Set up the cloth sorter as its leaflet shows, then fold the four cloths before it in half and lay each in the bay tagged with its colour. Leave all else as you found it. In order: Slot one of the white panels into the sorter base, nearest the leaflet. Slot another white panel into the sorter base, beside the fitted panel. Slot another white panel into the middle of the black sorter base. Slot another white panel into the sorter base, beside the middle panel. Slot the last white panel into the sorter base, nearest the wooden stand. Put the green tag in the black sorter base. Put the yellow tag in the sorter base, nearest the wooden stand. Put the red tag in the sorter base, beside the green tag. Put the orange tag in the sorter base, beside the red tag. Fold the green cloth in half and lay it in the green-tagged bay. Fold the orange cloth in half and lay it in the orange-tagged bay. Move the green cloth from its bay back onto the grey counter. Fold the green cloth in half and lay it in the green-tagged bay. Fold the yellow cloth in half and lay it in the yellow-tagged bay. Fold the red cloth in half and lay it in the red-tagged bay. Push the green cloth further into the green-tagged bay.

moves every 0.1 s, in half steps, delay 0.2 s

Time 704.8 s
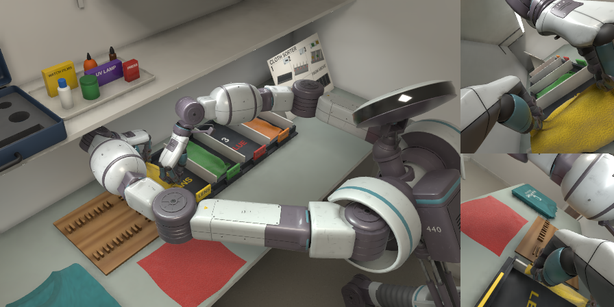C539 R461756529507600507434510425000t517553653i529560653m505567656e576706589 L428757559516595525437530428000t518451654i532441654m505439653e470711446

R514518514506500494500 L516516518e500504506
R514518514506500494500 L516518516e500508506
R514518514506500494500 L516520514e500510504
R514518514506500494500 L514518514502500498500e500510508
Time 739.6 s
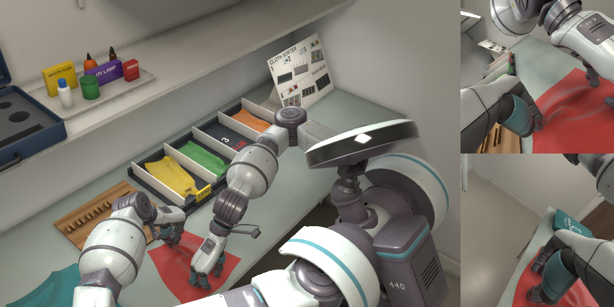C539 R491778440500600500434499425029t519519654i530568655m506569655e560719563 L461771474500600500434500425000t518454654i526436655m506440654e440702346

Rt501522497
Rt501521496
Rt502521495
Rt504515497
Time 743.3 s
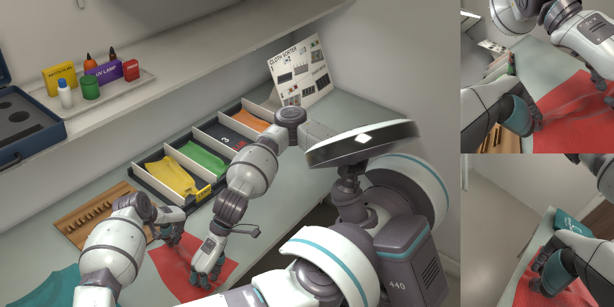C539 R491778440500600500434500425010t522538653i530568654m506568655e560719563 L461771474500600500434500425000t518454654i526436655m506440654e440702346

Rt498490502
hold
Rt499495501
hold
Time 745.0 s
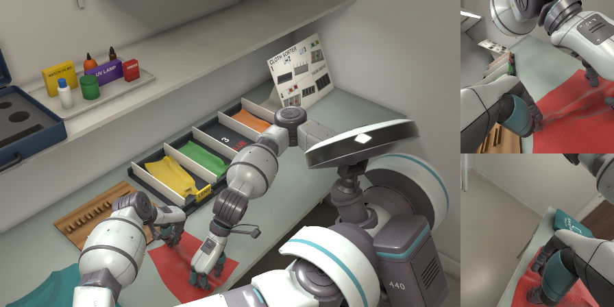C539 R491778440500600499434499425032t518515653i530568654m506568655e560720563 L461771474500600500434500425000t518454654i526436655m506440654e440702346

R500504502498500502500
R500504502496500504500
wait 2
R500506500t500500501
Rt501501501
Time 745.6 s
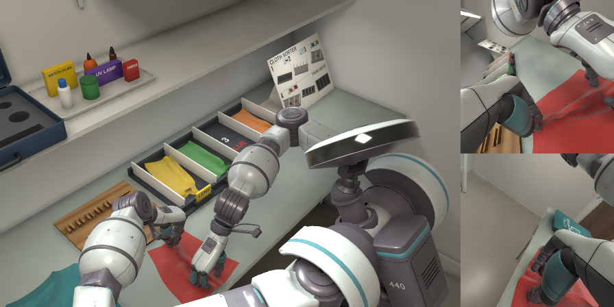C539 R491777440498600498434497425032t519515653i530568654m506568655e562720564 L461771474500600500434500425000t518454654i526436655m506440654e440702346

Rt499491499
Rt497482498
hold
Rt496482499
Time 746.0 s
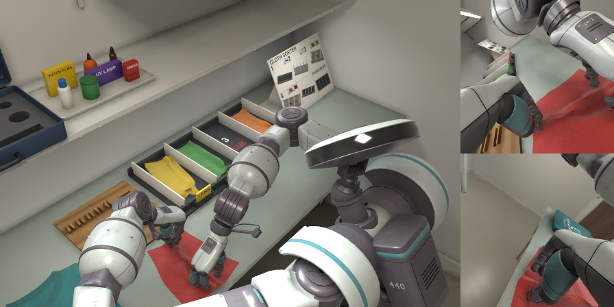C539 R491777440498600498434498425033t519515654i530568654m506568655e562720563 L461771473500600500434500425000t518454654i526436655m506440654e440702345

Rt496484498
Rt497488498
Rt500496499
Rt501504501
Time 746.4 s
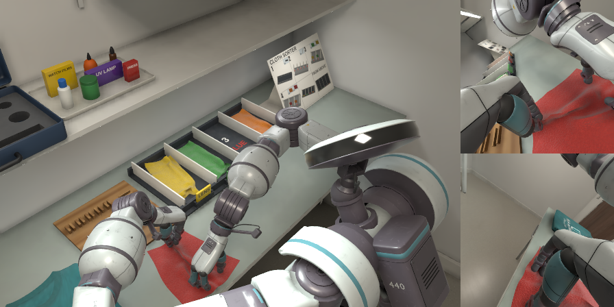C539 R491778440498600498434497425052t514496652i530568654m506569655e562721564 L461771473500600500434500425000t518454654i526436655m506440654e440702345

Rt502507502
Rt502507501
hold
hold
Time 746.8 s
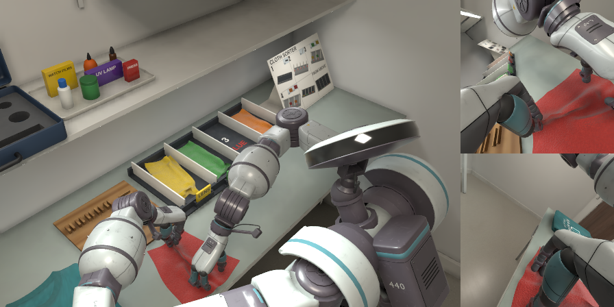C539 R491778440498600497434497425054t514494652i530568654m506569655e562721564 L461771473500600500434500425000t518454654i526436655m506440654e440702346

hold
R500496500
R498488498
R494482492
R490484490
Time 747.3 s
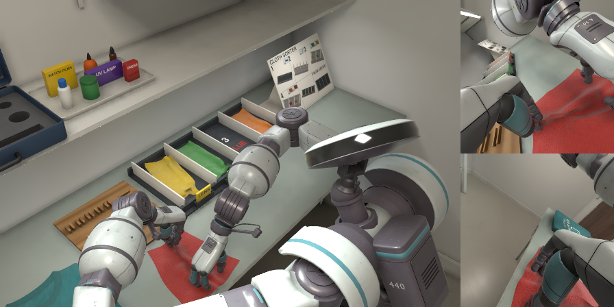C539 R491777440498600498434497425050t516498652i530568654m506569655e562721564 L461771474500600500434500425000t518454654i526436655m506440654e440702346

R492490492
hold
hold
hold
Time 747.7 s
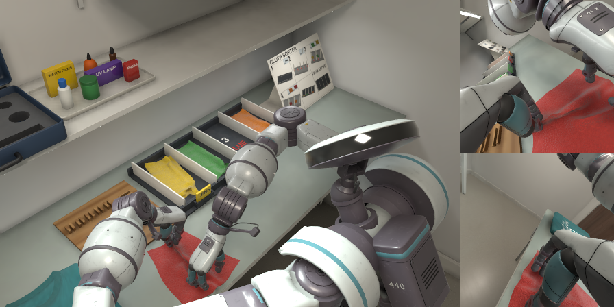C539 R490774438498600498434497425050t516498652i530568654m506569655e560719563 L461771473500600500434500425000t518454654i526436655m506440654e440702346

Rt502513501
hold
hold
hold
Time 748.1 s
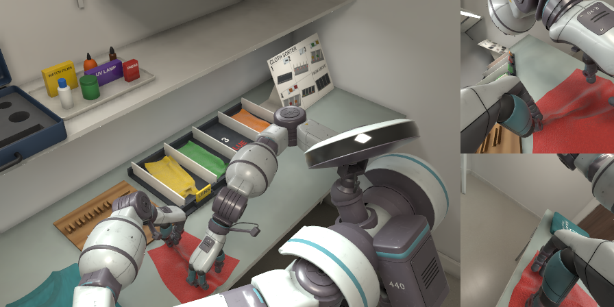C539 R490774439498600498434497425044t516504653i530568654m506569655e560719562 L461771474500600500434500425000t518454654i526436655m506440654e440702346

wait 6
R498502498
R496504496
R496508496
R498510498
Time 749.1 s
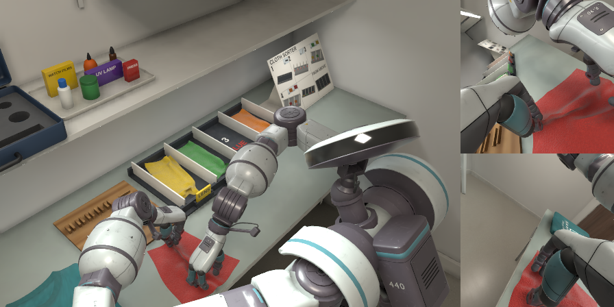C539 R490775438498600498434497425037t518511653i530568654m506569655e560719562 L461771474500600500434500425000t518454654i526436655m506440654e440702346

R500512500
R500510500
R500510500e498496498
R500508500e498496498
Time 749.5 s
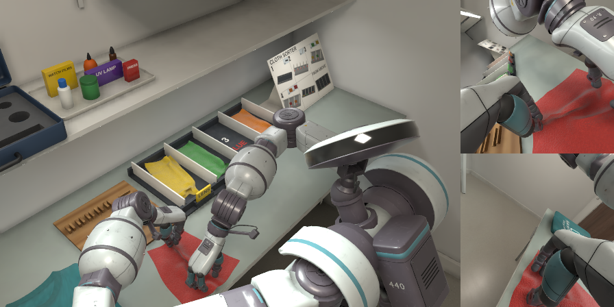C539 R489777438498600498434497425037t518511653i530568654m506569655e559721562 L461771474500600500434500425000t518454654i526436655m506440654e440702346

R500506500t500499500
Rt500496500
hold
Rt501498500
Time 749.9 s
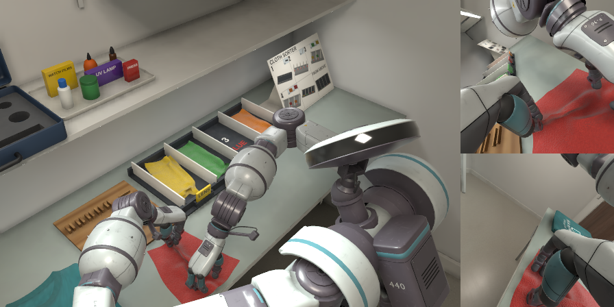C539 R489778438498600498434497425037t517511653i530568654m506569655e559720562 L461771473500600500434500425000t518454654i526436655m506440654e440702346

hold
Rt504516501
Rt503516501
hold
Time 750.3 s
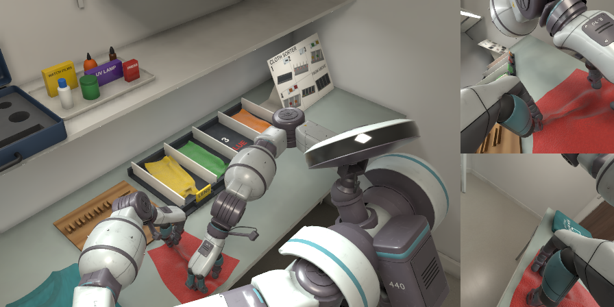C539 R489778438498600498434497425037t518511653i530568654m506569655e559720562 L461771473500600500434500425000t518454654i526436655m506440654e440702346

hold
hold
hold
hold
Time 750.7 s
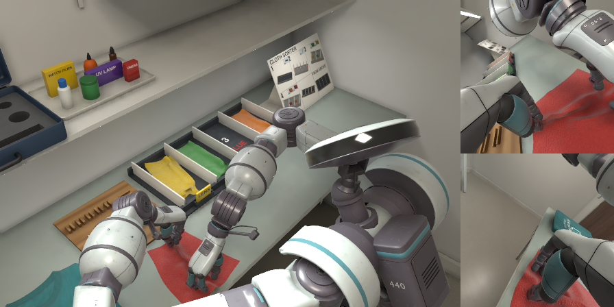C539 R489777438499600499434498425030t519518654i530568654m506569655e559719562 L461771474500600500434500425000t518454654i526436655m506440654e440702346

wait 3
R498506498500500500500
R498506498500500498500
Rt501508499
hold
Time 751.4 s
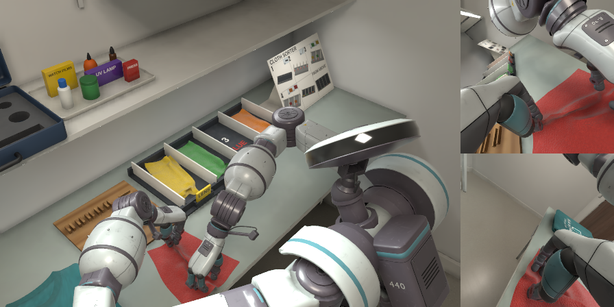C539 R489777438499600500434499425027t519520654i530568654m506569655e558719561 L461771474500600500434500425000t518454654i526436655m506440654e440702346

hold
Rt501506500
Rt503515499
Rt502514500
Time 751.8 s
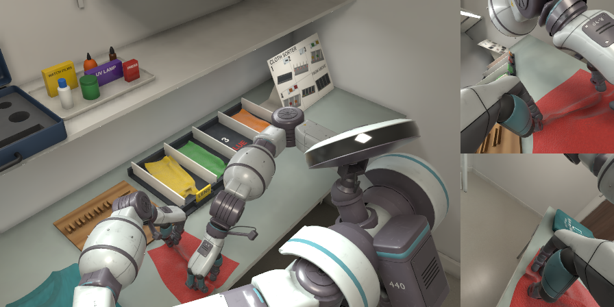C539 R489778438500600499434500425025t519523654i530568654m506569655e558719561 L461771474500600500434500425000t518454654i526436655m506440654e440702346

hold
hold
hold
hold
hold
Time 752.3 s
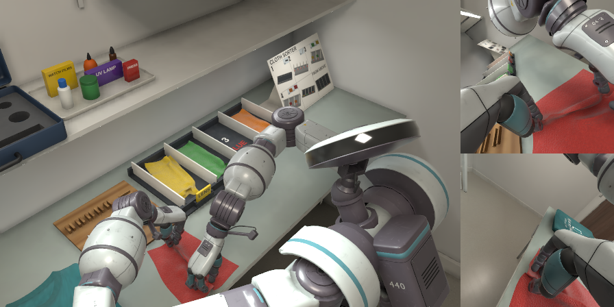C539 R489777438500600500434500425017t520530655i530568654m506569655e558719561 L461771474500600500434500425000t518454654i526436655m506440654e440702346

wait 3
R500506498500500500500t501512498i500497500m500496500
R500504498502500498500t501514498i500496500m500495500
R498504498504500498500i500495500m500495500
R498502498504500498500t500508500i500495500m500495500
R500502500502500498500t500505500i500495500
Rt500505500
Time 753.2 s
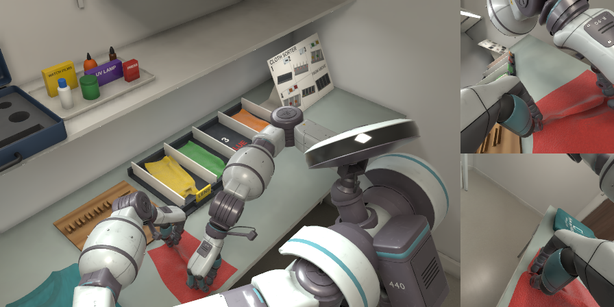C539 R489778438501600501434502425002t521542653i530565655m506564655e556718560 L461771473500600500434500425000t518454654i526436655m506440654e440702345

hold
Rt501512496i499492497m500496498
Rt502521492i499485494m501493496
Rt503529489i498480492m501490495
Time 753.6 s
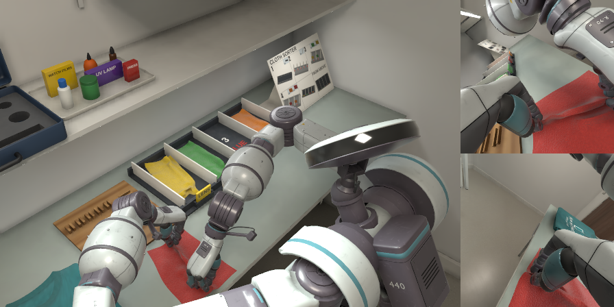C539 R489777438502600502434503425000t521544654i530564655m506562655e556717560 L461771474500600500434500425000t518454654i526436655m506440654e440702346

Rm501491495
hold
Ri492487494
hold
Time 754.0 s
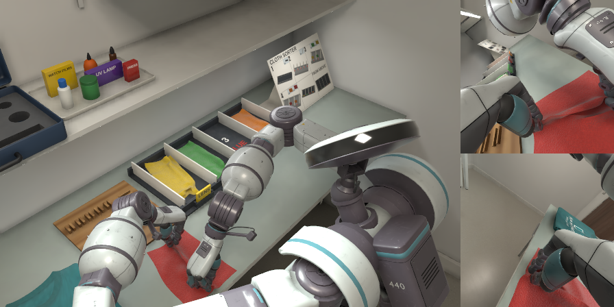C539 R489777438502600502434503425000t522545654i537559654m506559654e556717560 L461771474500600500434500425000t518454654i526436655m506440654e440702346

Ri493486493
R500502500i498483492
Ri498484493
Ri494490495
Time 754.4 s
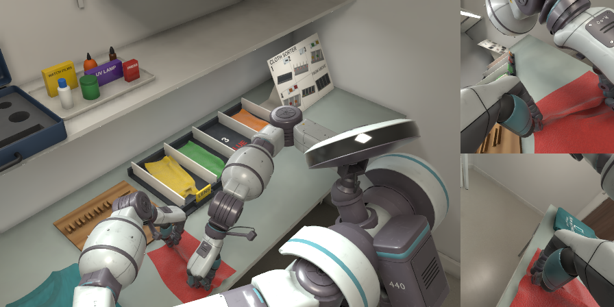C539 R489777438502600502434503425000t519545654i531559654m505560654e556717560 L461771473500600500434500425000t518454654i526436655m506440654e440702345

Ri496486493
hold
hold
Rt505528489i496487494
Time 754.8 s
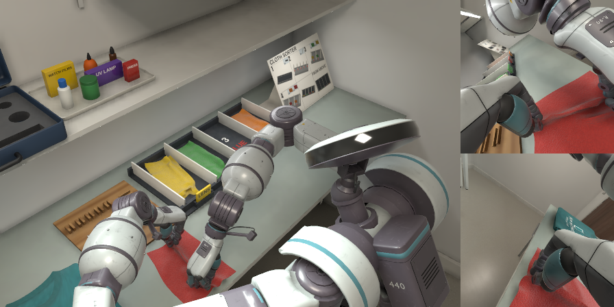C539 R489777438502600502434503425000t519546653i531558653m505561655e556717560 L461771474500600500434500425000t518454654i526436655m506440654e440702346

hold
R502500500 L498498500
R502496500i494490495 L498498498
R500490500 L498496498
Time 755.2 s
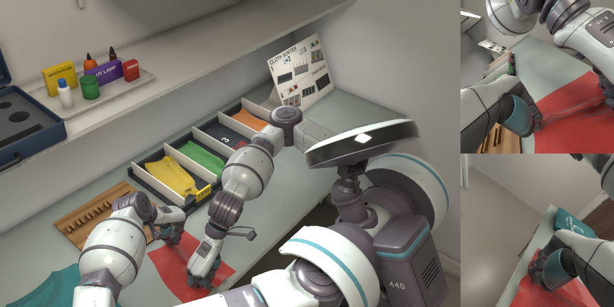C539 R489777438502600502434503425000t519546653i535555652m505561655e556717560 L461771474500600500434500425000t518454654i526436655m506440654e440702346

R502484502 L498494496
R502480504498500502500i497487494 L498492496
R502476504 L498490496
R504474504 L496488496
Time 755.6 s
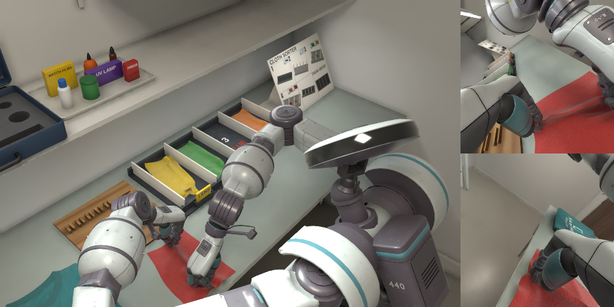C539 R489776438502600502434503425000t518548653i530557653m505562655e556716560 L461770473500600500434500425000t518454654i526436655m506440654e440702345

R504474506 L496488494
R504476506498500500500 L496490494
R504476506 L498488496
R504476504 L498488498
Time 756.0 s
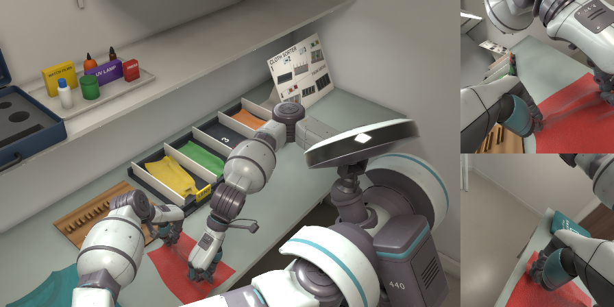C539 R490770439501600501434502425000t519549652i532555652m505563656e558714562 L460767472500600500434500425000t518454654i526436655m506440654e441702344

R502478504500500502500e504480504 L498490498
R502484502 L498494496
R502488502 L498496498
L500496498
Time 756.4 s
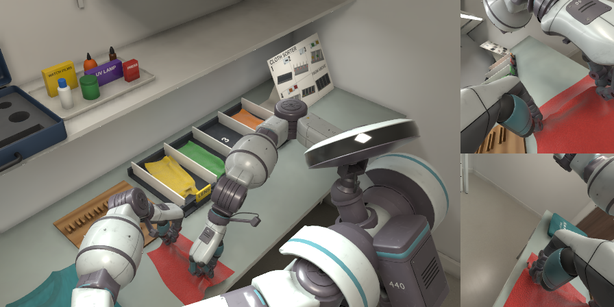C539 R491765440500600500434501425000t519549652i532555652m505563656e559711563 L460765471500600500434500425000t518454654i526436655m506440654e441701343

R500498502 L500498500
hold
hold
hold
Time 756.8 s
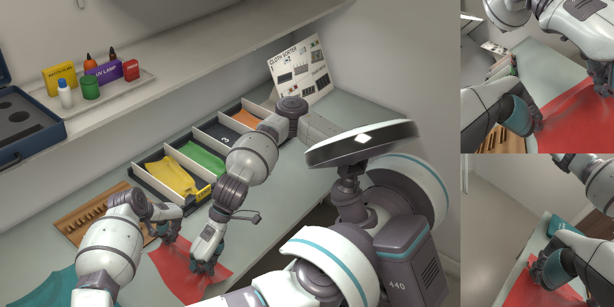C539 R491764441500600500434500425000t519549652i532555652m505563656e559709563 L460764471500600500434500425000t518454654i526436655m506440654e441701342

hold
hold
hold
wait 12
R500494500498500500500 L500496500
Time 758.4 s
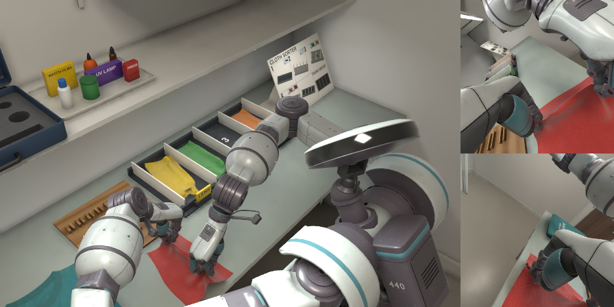C539 R491764441500600500434500425000t519549652i532555652m505563656e559709563 L460764471500600500434500425000t518454654i526436655m506440654e441701343

R500488500498500502500 L500490500
R500482502498500502500 L500482502502500498500
R502478502498500502500 L500476502
R500472502498500502500 L498472502502500498500
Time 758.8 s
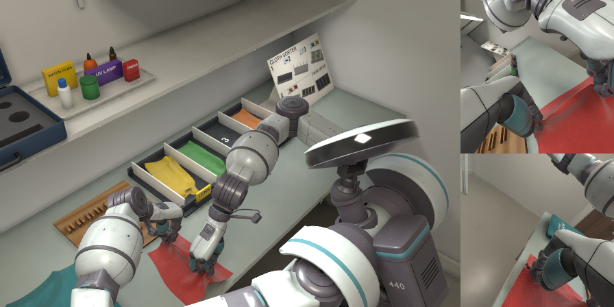C539 R491763441500600500434499425000t519549652i532555652m505563656e560709564 L460763471500600500434500425000t518454654i526436655m506440654e441701342

R500468502496500502500 L498468502502500496500
R502466504496500502500 L498466504504500496500
R502464504496500504500 L498466504504500496500
R502464502e510480508 L500464502e500488498
